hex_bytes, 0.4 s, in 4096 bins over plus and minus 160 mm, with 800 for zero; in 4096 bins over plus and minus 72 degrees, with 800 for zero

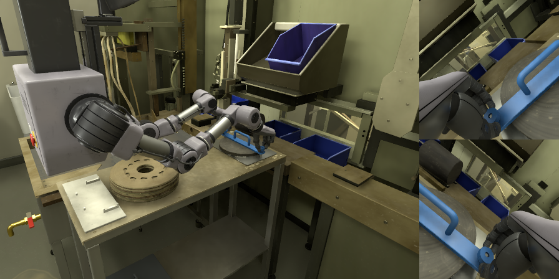R 244 519 1095, 10 99 9, 74 -13 66, 22, tips 13 28 124, 22 66 125, 5 64 124, -12 43 56, -28 40 51. L 87 518 1299, 10 99 9, -86 13 -50, 22, tips 16 -29 124, 22 -66 125, 5 -65 126, -12 -43 56, -28 -40 51. Base. Camera 578, 1 41 91, 100 -2 0

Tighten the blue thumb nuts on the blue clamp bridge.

7F68028048047FCC76EAC7ED79D82780D8318168008198128008008008008008007FB80A7FB804802C73EC77EC87582480D7CA80E8007CB819800800800800800800800800800
